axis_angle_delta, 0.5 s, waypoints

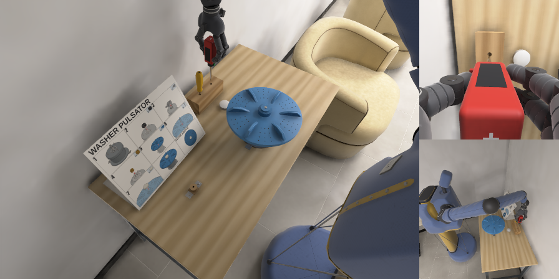R 883 -228 239, 0 1 -100, -100 3 0, 36, tips 0 -29 176, 15 29 178, -15 30 178. Base. Camera 334 503 940, 34 -45 -82, -80 -60 0

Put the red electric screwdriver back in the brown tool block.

position: 0.0 0.1 -0.9; rotation: -0.13 -0.05 0.99 0.8; gripper: 2.1; thumb: 0.0 2.8 -1.2; index: 0.0 -2.3 -0.8; middle: 0.0 -2.5 -0.8
base: 0.0 0.0 0.0
